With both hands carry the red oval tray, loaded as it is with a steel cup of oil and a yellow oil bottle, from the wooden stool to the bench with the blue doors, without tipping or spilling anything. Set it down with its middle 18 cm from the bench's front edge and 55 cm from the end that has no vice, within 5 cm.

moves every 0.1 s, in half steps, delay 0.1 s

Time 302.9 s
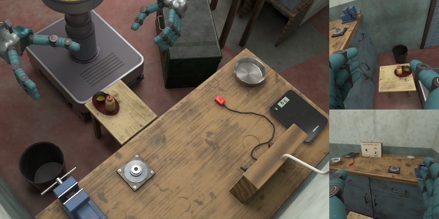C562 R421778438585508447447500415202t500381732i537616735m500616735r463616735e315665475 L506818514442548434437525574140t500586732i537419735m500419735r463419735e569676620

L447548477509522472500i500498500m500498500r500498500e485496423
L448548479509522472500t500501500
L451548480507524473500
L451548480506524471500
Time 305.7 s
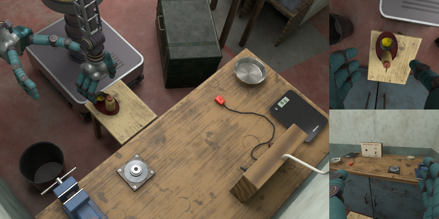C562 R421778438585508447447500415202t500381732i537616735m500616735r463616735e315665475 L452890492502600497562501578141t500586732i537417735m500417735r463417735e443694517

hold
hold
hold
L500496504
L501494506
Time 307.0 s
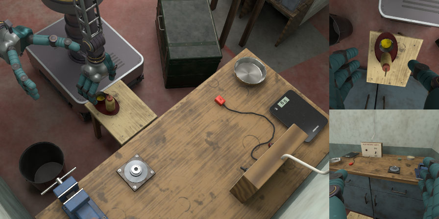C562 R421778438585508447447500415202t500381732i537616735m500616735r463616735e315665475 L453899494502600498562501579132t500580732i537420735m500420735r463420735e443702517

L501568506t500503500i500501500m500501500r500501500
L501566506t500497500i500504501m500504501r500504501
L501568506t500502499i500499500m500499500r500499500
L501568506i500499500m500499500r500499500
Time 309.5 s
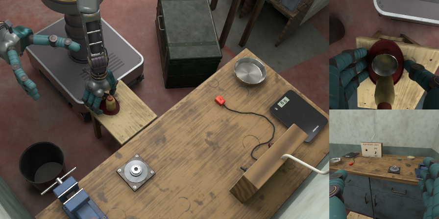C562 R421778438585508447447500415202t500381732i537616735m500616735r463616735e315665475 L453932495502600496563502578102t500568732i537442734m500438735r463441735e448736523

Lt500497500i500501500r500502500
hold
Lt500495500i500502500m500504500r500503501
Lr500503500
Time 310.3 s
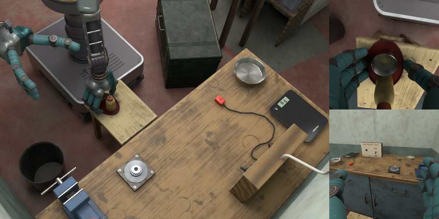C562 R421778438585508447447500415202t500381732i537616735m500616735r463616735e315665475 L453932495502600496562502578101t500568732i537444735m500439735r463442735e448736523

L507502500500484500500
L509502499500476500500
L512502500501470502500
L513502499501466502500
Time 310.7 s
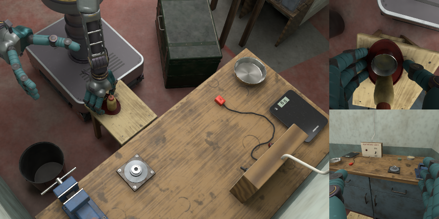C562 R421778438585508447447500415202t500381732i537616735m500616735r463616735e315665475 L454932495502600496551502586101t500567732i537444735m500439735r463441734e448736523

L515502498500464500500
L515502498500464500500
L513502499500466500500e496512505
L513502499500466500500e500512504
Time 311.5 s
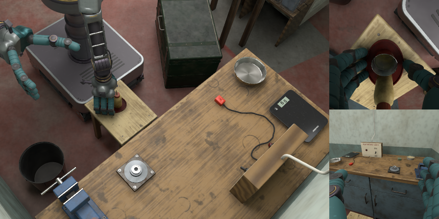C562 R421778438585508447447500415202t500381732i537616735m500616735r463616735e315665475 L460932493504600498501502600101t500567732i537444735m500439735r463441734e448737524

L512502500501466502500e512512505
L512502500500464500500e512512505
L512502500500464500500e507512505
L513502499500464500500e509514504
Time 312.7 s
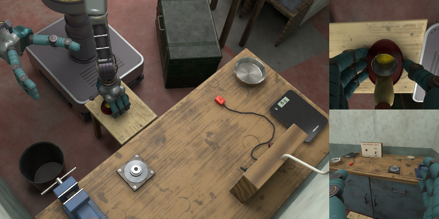C562 R421778438585508447447500415202t500381732i537616735m500616735r463616735e315665475 L466932490504600501430502572100t500567732i537444735m500439735r463441734e454739524

L505502501501482502500e512512505
L502502503501488502500
hold
hold
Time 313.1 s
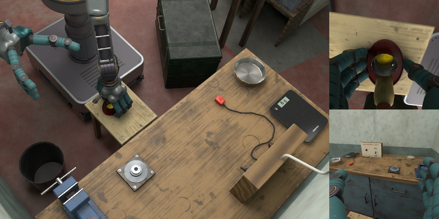C562 R421778438585508447447500415202t500381732i537616735m500616735r463616735e315665475 L467932490504600502422502563100t500567732i537444735m500439735r463441734e455739524

L500502504
hold
Rt500502500i500498500m500498500r500498500 Lt500497500m500503500
R502500503502500499500t500508500i500492500m500492500r500492500 L500500504t500499500m500501500r500501500
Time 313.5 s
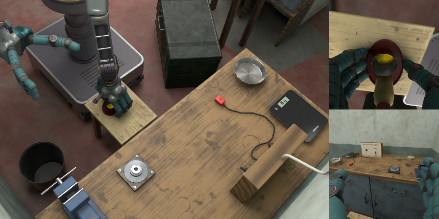C562 R421778438585508447447500415202t500381732i537616735m500616735r463616735e315665475 L467932490504600502422502563100t500567732i537444735m500439735r463441734e455739524

R502504503504500500500t500511500i500488500m500488500r500488500 L500498504t500501500i500499500m500499500r500499500
R506510506508500498500t500510500i500489500m500489500r500489500 L500490504t500502500i500498500m500499500r500498500
R510514508512500497500t500508499i500489499m500489499r500489499 L500476504t500502500i500497500m500498500r500498500
R512518509517500497500t500507499i500496499m500496499r500496499 L501458502t500503500i500496500m500497500r500496500
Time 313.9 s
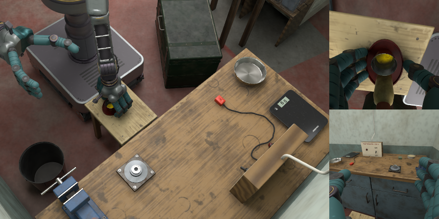C562 R422781438585509448447505415182t500393732i537603735m500603735r463603735e316667474 L467931490504600502422502563103t500568732i537443735m500438735r463440734e455737523

R512520509517500497500t500506500i500496500m500496500r500496500 L501440502t500508500i500486500m500491500r500489500
R512524509517500497500t500499500 L500426500t500513500i500482500m500487500r500484500
R513524511519500496500t500505502i500492501m500492501r500492501 L502416499t500517500i500480500m500483500r500482500
R513522511520500498500t500501500i500498500m500498500r500498500 L510404494502496503500t500519500i500481500m500482500r500482500
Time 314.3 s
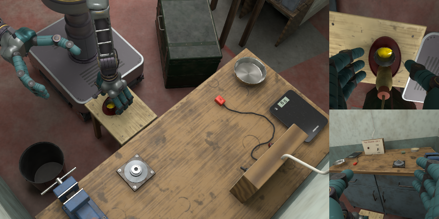C562 R425786439585513450448518417172t500397732i537597735m500597735r463597735e317670472 L467917490504600500422503563122t500578732i537428735m500427735r463427735e456721519

R513522511520500498500t500505500i500499500m500499500r500499500 L517396490504492507500t500518500i500482500m500482500r500482500
R515522510520500498500t500513501i500495501m500495501r500495501 L520392491506492510500t500513500i500485500m500485500r500485500
R515524510518500499500t500500499i500501500m500501500r500501500 L518392499505492513500i500491499m500491499
R513524511518500499500t500498499 L515390505504490514500
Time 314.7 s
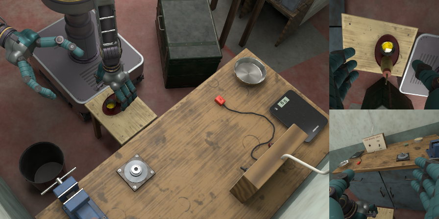C562 R428792441586517452449532420159t500406733i537592735m500592735r463592735e319672470 L470896488499600500419499559163t500597732i537406735m500406735r463406735e467698518

R512522512518502499500i500504499m500504499r500504499 L512390512505488516500
R512522512520502498500 L510392517505486520500
R513524511520500498500 L510394524504486523500
R515524510518500499500 L510398533503484526500
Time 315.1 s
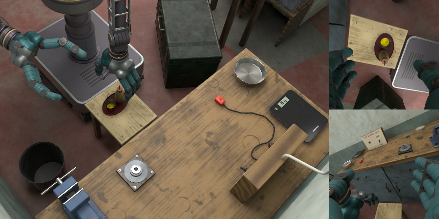C562 R431798443586522454449545426167t500401732i537596735m500596735r463596735e320675468 L472872491488599500415490551166t500598732i537404734m500404734r463404735e485676524

R514522513518500499500 L506404538503480529500
R514522513518502499500 L505416541501478530500
R514522513518502499500 L508428542500476532500
R513524511520500498500 L510444541500474532500
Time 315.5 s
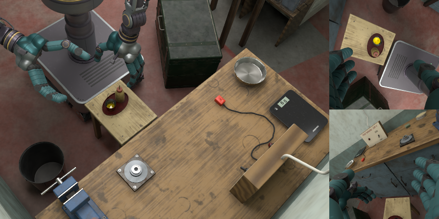C562 R434804445587526457450556433167t500401732i537596735m500596735r463596735e323678467 L472853498472596496411476539167t500599732i537404734m500404734r463404735e512663539

R513522511520500498500 L515456538500474532500
R513522511518502499500 L516470535500474532500
R513522511518502499500 L518480531499472531500
R514522513518502499500 L515490530499472531500
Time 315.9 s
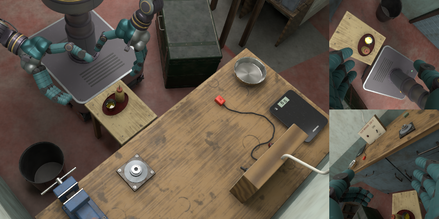C562 R437810447587530461451566443167t500401732i537596735m500596735r463596735e324681465 L474845505455589488412458521167t500599732i537404734m500404734r463404735e536666558

R514522513518502499500 L519494528498470529500
R513522511518502499500 L521498527498470529500
R513522511520500498500e506514494 L520500526498470529500
R514524513520500498500 L520504523497470527500
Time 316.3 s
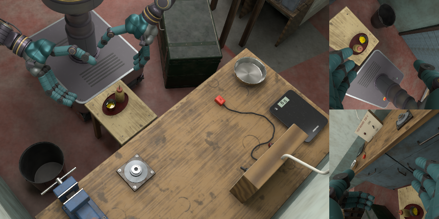C562 R440816449587533464452575454167t500401732i537596735m500596735r463596735e326684464 L477843510443579477419442503167t500599732i537404734m500404734r463404735e555677578

R513524514518502499500 L520506523497470527500
R513524514518502499500 L520504526497470527500
R513522511518502499500 L520502526496468525500
R513522511519502501500 L518502527496468525500
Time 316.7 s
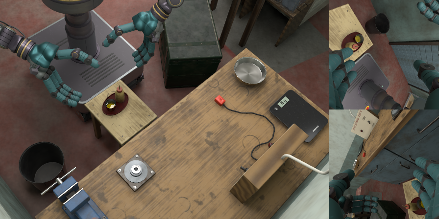C562 R443822451588536468454582466167t500401732i537596735m500596735r463596735e328688462 L481844514436568464431428487167t500599732i537404734m500404734r463404735e566692600

R514522513519502501500e511502491 L518498527495470526500e532584627
R514522513518502499500e514518492 L518494527495470526500
R514522513518502499500 L519490528495470524500
R514522513518502499500 L515482530495470524500
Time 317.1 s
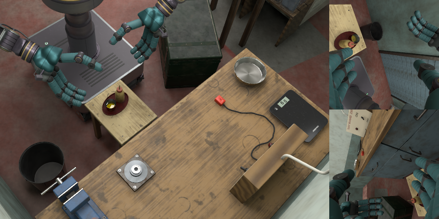C562 R447828454588539473455587479167t500401732i537596735m500596735r463596735e330692461 L485843518435556449449418475167t500599732i537404734m500404734r463404735e571706625

R514520513518502499500 L517474529494470525500
R512518512514502501500 L514472529493474520500
R510512508512500500500 L513472522493478516500
R506506506507500500500 L507476517495486512500
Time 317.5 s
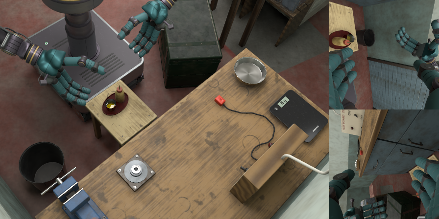C562 R450833456588541477456589490167t500401732i537596735m500596735r463596735e333695460 L489837523439545435468411469167t500599732i537404734m500404734r463404735e571714648

R503504505505500501500 L504486511497492506500
L500492504498496504500
hold
hold
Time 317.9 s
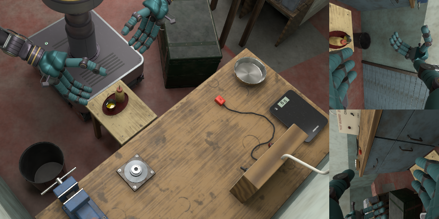C562 R450834457588542478456589494167t500401732i537596735m500596735r463596735e333695459 L490835524441541430474409469167t500599732i537404734m500404734r463404735e570716653

hold
L501496502
hold
R498494504
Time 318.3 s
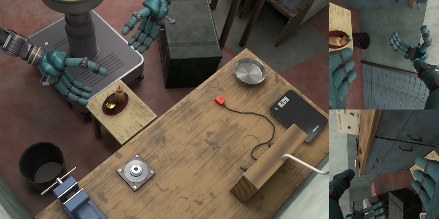C562 R450834456588542478455589494167t500401732i537596735m500596735r463596735e333694459 L490835524441541430474409469167t500599732i537404734m500404734r463404735e570716653

hold
hold
hold
R498498501 L499500503
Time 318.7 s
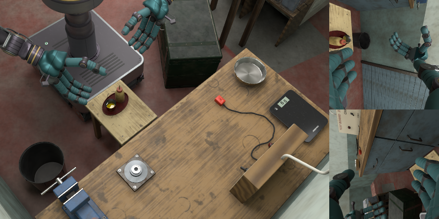C562 R450834457588542478455589494167t500401732i537596735m500596735r463596735e333694459 L490835524441541430474409469167t500599732i537404734m500404734r463404735e570716653

R498504501e500512500 L499506503e500514500
R499514503e500522500 L498516501e500524500
R499526503e500534500 L498526501e500532500
R501534502e502542499 L499534503e501538497
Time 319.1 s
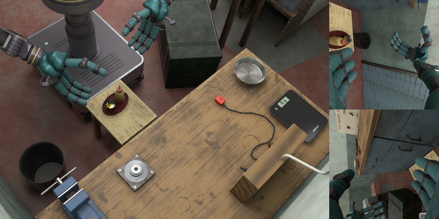C562 R450836457588543478455589494167t500401732i537596735m500596735r463596735e333698459 L490838524441541430474409469167t500599732i537404734m500404734r463404735e570720653

R501544502e502552499 L499544503e500548496
R501550502e502558499 L501552502e500556496
R498548501e502554499 L501548502e500552496
R498546501e503552498 L499546503e501548497
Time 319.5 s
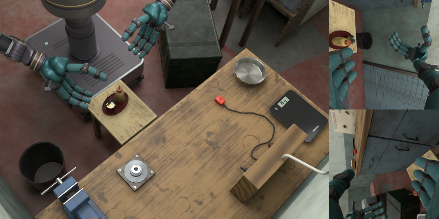C562 R450847457588542478455589494167t500401732i537596735m500596735r463596735e333709459 L490849525441541430474409469167t500599732i537404734m500404734r463404735e570731653

R498544501e503550498 L498544501e501548497
R499542503e502548499 L498542501e501546497
R499540503e502546499 L501540502e501546497
R499540503e502546499 L501540502e501544497
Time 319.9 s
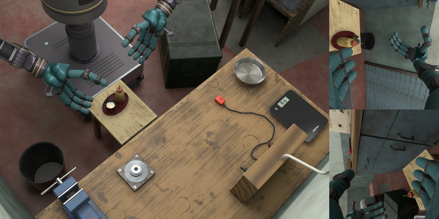C562 R450857457588542478456589494167t500401732i537596735m500596735r463596735e333719459 L490858524441541430474409469167t500599732i537404734m500404734r463404735e570741653

R499540503e502546499 L501542502e501546497
R500544500e503550498 L499546503e500548496
R500540500e503546498 L499542503e500544496
R501534502e502542499 L500534500e501540497
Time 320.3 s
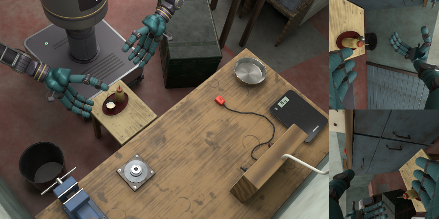C562 R450867457588542478455589494167t500401732i537596735m500596735r463596735e333729459 L490869525441541430474409469167t500599732i537404734m500404734r463404735e570750653

R499534503e502540499 L500534500e501540497
R498538501e502542499 L499536503e501540497
R498538501e502544499 L499538503e501542497
R499540503e502548499 L499542503e501546497
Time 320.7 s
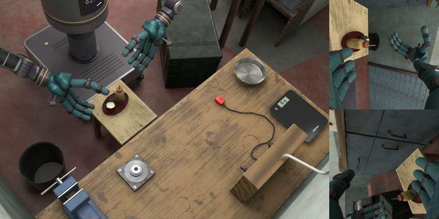C562 R450876457588542478455589494167t500401732i537596735m500596735r463596735e333737459 L490877525441541430474409469167t500599732i537404734m500404734r463404735e570759653

R499540503e502548499 L498542501e501548497
R500540500e502548499 L500540500e501546497
R500536500e502542499 L500536500e501542497
R499530503e502536499 L501530502e502536499
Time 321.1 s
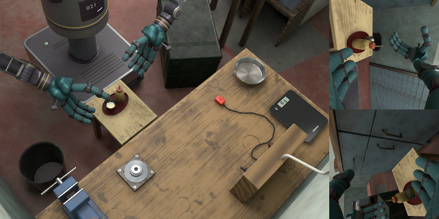C562 R450885457588542478455589494167t500401732i537596735m500596735r463596735e333747459 L490886524441541430474409469167t500599732i537404734m500404734r463404735e570768653

R499518503 L499520503e501526497
R500508500 L499508503
R500498500
hold
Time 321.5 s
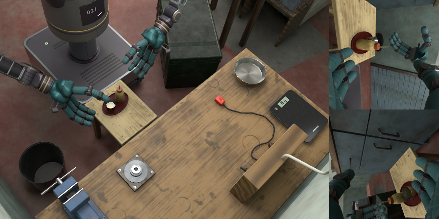C562 R450889457588542478456589494167t500401732i537596735m500596735r463596735e333749459 L490890525441541430474409469167t500599732i537404734m500404734r463404735e570771654

hold
hold
R501500502 L498500501
R503504505 L494502497
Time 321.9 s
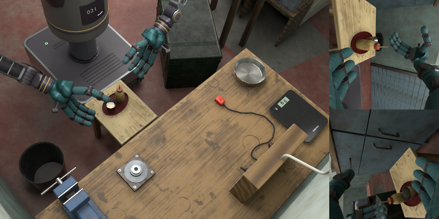C562 R450889457588542478455589494167t500401732i537596735m500596735r463596735e333750459 L490890525441541430474409469167t500599732i537404734m500404734r463404735e570771653

R507510508 L488508488
R513524514 L478520478500498500500
R519536517500498500500 L469530472
R520542518 L466536469500496500500
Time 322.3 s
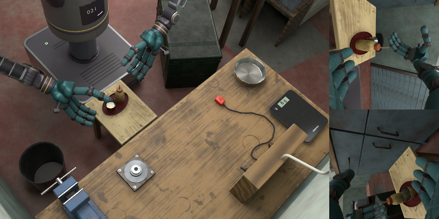C562 R452893459588542479456589494167t500401732i537596735m500596735r463596735e335756459 L486894521441541430474409469167t500599732i537404734m500404734r463404735e569779651

R517542518498498501500 L468538470
R516544519 L469542472
R513544518501498502500 L475544473
R511540515 L479542480501496497500
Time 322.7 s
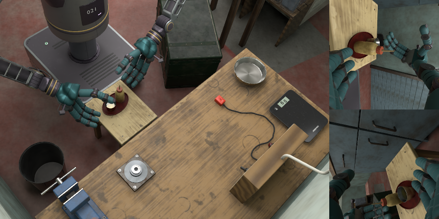C562 R456903462589542480456590492167t500401732i537596735m500596735r463596735e338767458 L480903514442540429475408469167t500599732i537404734m500404734r463404735e566792646

R510532513 L485536486
R506524510 L490530492
R502520508 L494522494
R502512503 L496514498
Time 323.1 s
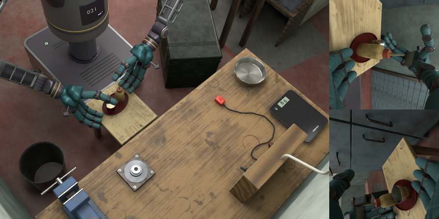C562 R458911465589542480456590492167t500401732i537596735m500596735r463596735e339774459 L477911511443540429475409469167t500599732i537404734m500404734r463404735e563799645

R502506503 L497508499
L500502500500500500500
hold
Lm500499500
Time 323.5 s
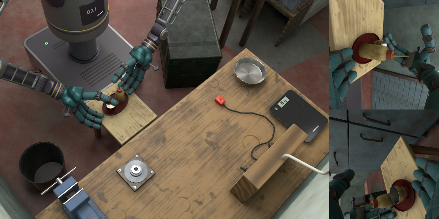C562 R458912465588542480456589492167t500401732i537596735m500596735r463596735e340775459 L476913510443541429474409468166t500599732i537405734m500405734r463405735e563800644

hold
Lm500498500r500498499
Li500498500r500497499
hold
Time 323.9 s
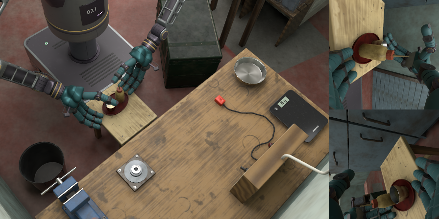C562 R458912465588542480455589492167t500401732i537596735m500596735r463596735e340775459 L476913510443541429474409468165t500599732i537405734m500405735r463406735e563800644

R503498501
Lm500497500
Lr500497500
R498496501 Lr500496500
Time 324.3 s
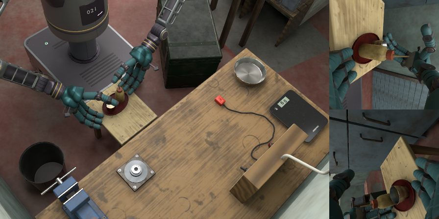C562 R459913465588543480455589492167t500401732i537596735m500596735r463596735e340775458 L476913510443541429474409468166t500599732i537405735m500405735r463405734e563800644

hold
Li500498500
R500498500
R500500500 Li500498500r500496499
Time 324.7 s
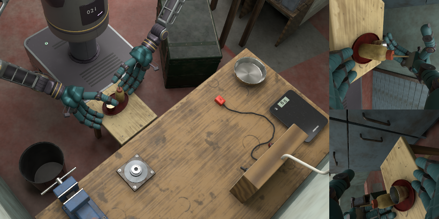C562 R458913465588543480455589492167t500401732i537596735m500596735r463596735e340775459 L476912510443541429474409468166t500599732i537404735m500405735r463405735e563800644

R501502502 Lm500497499
hold
hold
Rr500503500 Li500497500
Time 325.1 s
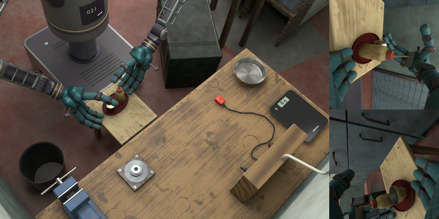C562 R458913465588543481455589492167t500401732i537596735m500596735r463594735e340775458 L476912510443541429474409468166t500599732i537404735m500404735r463405735e563800644

R499498503499500498500r500504500
hold
Rr500505499 Lm500497500
R507498505 L497502499r500495499
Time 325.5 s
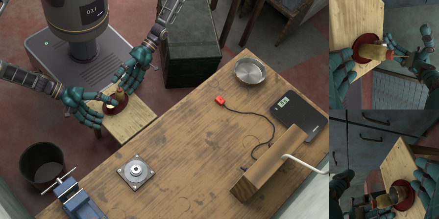C562 R458913465588543480455589492167t500401732i537596735m500596735r463594735e340775459 L476912510443541429474409468166t500599732i537404735m500404735r463404735e563800644

R517500513r500506499 L494500494
R523500519r500506499 L491500489i500497499m500496499
R520500518 L487500486498498501500m500497499
R515500517 L488502488
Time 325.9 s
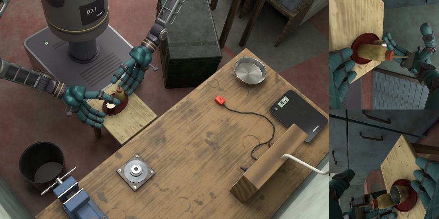C562 R461913467588543480455589492167t500401732i537596735m500596735r463594735e342776458 L475912509443542429474409467167t500599732i537403735m500404735r463404734e563801643

R516500519r500507499 L487502486
R515502521r500506499 L487502486i500499500r500497499
R514502520r500506499 L488502488i500501501m500499500
L489502490
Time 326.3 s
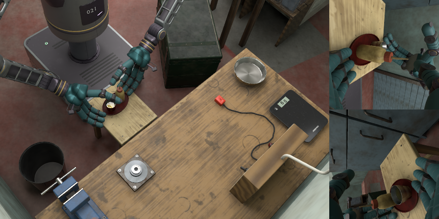C562 R463913468587544480453588489167t500401732i537596735m500596735r463596734e343775458 L474912507446545429472411464169t500599732i537401734m500402734r463403734e562801644

L489500490i500502501r500498500
R510502517 Lm500501500r500499500
R509498516 L490496492i500503501
R509494516r500504500 L490492492
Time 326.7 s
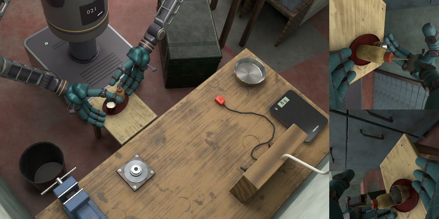C562 R463912468587545480453587488167t500401732i537596735m500596735r463598734e343775457 L474912507446546429472411464169t500599732i537401734m500402734r463402734e562801644

R508488514 L490488492i500504502m500502501r500500501
R506486515r500500501 L489484493i500506502r500501500
R507486512r500497501 L489482493i500508502m500505501r500502500
R506488510r500492502 Li500510503m500507502r500502500
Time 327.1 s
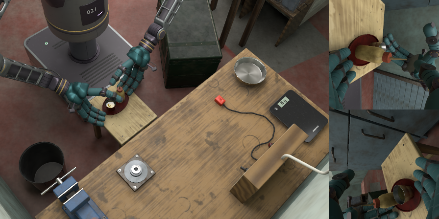C562 R463910469588544480453588489167t500401732i537596735m500596735r463606733e343774457 L474911507446545429472411465172t500599732i537398733m500399733r463403734e563801644

Rr500489502 L492488493i500512503m500508502
Rr500486503 Li500512503m500508502
Rr500488502 Li500512502m500508501
Rr500487502 L490494494i500512502m500507501
